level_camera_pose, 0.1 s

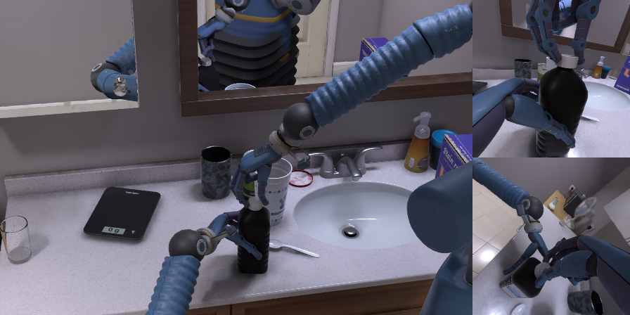R 67 1028 1367, 0 100 -1, -100 0 -5, 30, tips 15 20 145, 25 65 142, 6 65 142, -9 36 58. L 62 1152 1361, 77 59 23, 16 17 -97, 82, tips 15 8 143, 23 -89 142, 6 -90 143, -11 -91 138. Camera 1239, 1 55 83, 100 -2 0
R517757592500600499400500495030t500500500i500500500m500500500r500500500 L515788590577559523516517403082t500500500i500500500m500500500r500500500

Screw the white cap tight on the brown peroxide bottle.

R517757592500600500401500511015t504540496i496481493m500482492r500499500 L516788590577559523516516403067t503477504i498517499m500509499r500504499
